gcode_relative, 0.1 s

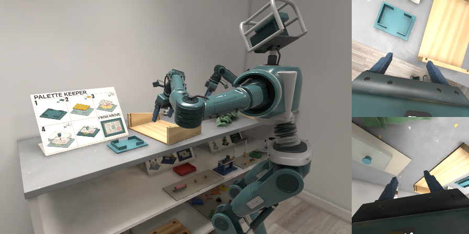R 446 -262 162, 37 18 -91, -45 89 -1, 69. L 449 257 166, 41 -9 -91, -21 -98 0, 90. Base. Camera -103 1093 447, 48 -83 -27, -87 -50 0

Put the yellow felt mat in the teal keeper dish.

T1 G91 G1 X0.6 Y-8.9 Z-0.9 A-0.3 B0.4 C0.5 S76.3
